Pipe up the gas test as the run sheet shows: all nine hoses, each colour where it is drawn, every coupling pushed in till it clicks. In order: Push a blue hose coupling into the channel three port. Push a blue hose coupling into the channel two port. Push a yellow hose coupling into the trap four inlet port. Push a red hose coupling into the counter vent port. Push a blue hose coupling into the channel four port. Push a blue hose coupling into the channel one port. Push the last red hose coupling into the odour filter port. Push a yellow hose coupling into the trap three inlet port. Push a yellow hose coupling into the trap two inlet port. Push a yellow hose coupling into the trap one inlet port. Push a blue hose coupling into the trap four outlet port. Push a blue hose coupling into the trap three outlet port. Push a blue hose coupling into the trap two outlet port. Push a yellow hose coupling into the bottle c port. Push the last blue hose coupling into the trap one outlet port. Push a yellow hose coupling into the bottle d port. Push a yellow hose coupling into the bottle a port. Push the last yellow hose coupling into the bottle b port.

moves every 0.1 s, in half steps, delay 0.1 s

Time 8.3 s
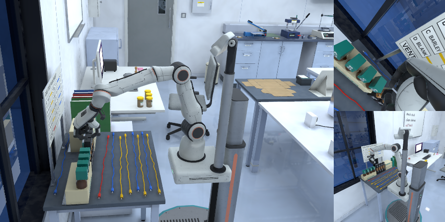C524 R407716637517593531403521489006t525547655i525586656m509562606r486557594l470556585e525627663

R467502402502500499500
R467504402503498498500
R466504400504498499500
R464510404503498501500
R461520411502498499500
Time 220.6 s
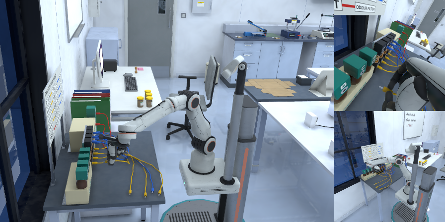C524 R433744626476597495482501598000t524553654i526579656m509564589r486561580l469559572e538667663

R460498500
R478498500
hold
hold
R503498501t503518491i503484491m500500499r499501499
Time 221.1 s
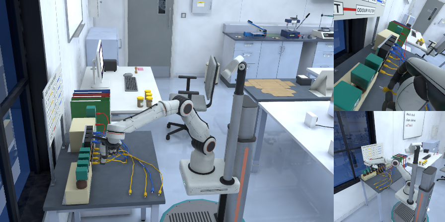C524 R425743626477597497488500599000t524553654i526579656m509564589r486561580l469559572e530672659

Rt503513493i502488493m500501498r499501497l500501498
Rt503509495i502492496r499501498l500501499
Rr500501499
Rm500499501r500500501l501499501
hold
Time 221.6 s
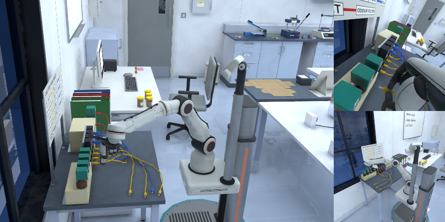C524 R425743626476597497488500599000t525553654i526579656m509565587r485562578l468560571e531672659

hold
R489498502499502503500
R477496501499504503500
R474496500499504503500
R478498500
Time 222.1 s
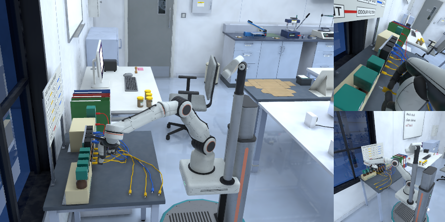C524 R421743626475597497489500599000t525553654i527579656m509564588r486561579l469559571e529674658

R484498501m500500501
R486498500
R487496499
R487496499
hold
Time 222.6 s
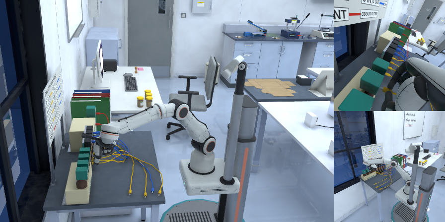C524 R417743625475597497490500599000t525553654i527579657m509564589r486561579l469559571e525677656

Rt502512494i501489494
Rt503514493i502487493
Rt504517491i503485491
R498498501500502500500t504520489i504482489
R494498502500506500500t504522488i504480488
R488498500500508500500t505522488
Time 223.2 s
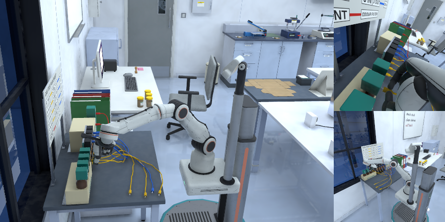C524 R416743625474597497490500600000t524553654i526579656m509564589r486561579l469559571e524678656

R486498500500512500500
R483498499500512500500
R479500501500508500500
R478500503500506500500t504521488i504479486
R479500501
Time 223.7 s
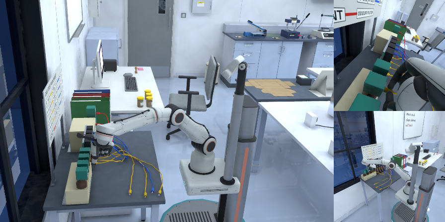C524 R414743624475597500500500600000t523553654i526580657m509564589r486561579l469559571e519684652

R479498501
R483498504
hold
hold
R492498503t505510495i501488493
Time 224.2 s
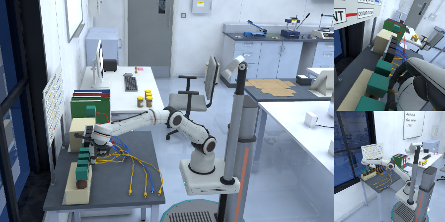C524 R412743624475597500502501600000t518555653i527580657m509564589r486561579l469559571e517686651

R498498504t501500500i500499500
R502498503t500499500i500501500
R505498504500500500500t500498500i500502500
R507496503t500498500i500502500
R509490503t500497500i500503500
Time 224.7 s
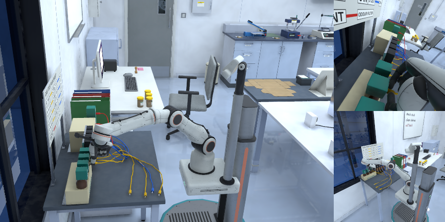C524 R412743624474597500501500600000t518552653i527582657m509564589r486561579l469559571e517685652

R517476504t501496500i500504500m500500501r500500501l500500501
R527466504500496500500t503497501i499503500m500499507r500499502l500499502
R544476505500484500500t505498501m500497510r500497509l501497507
R560496504501474497500m500498511r500498506l502497509
R567512504501468497500t503500501m499500508r500496506l501498507
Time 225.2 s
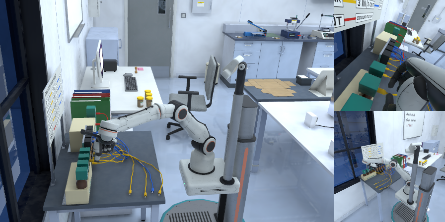C524 R418738625474597499496500600005t521548654i526586657m509562596r486559583l469558575e524678655

R564520504501466497500i499500499m499501505r500498505l500501504
R565522505501464497500t501500500m500500503l500500503
R565522505501464497500m500500502r500500503
R565522505501464497500r500501502l501499501
R564522504502466496500r500501502l501499501
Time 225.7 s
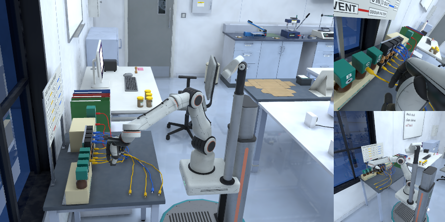C524 R437745624478597491460500592005t524548654i525587656m509561605r486556592l469556584e544664667

R563522505502466496500i500499500
R564522504501464497500
R564522506501464497500
R563522505502466496500
R563522505502466496500
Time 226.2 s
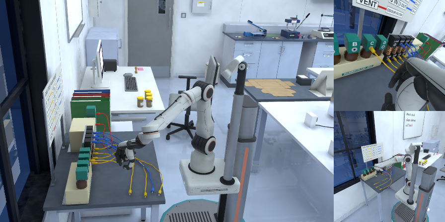C524 R455751625485598486432499573005t524548654i525586657m509561605r486557593l470555585e560658680

R562522503501464497500
R562524503501464497500
R562524503501466497500
R560522504501466497500
R560522504503464498500
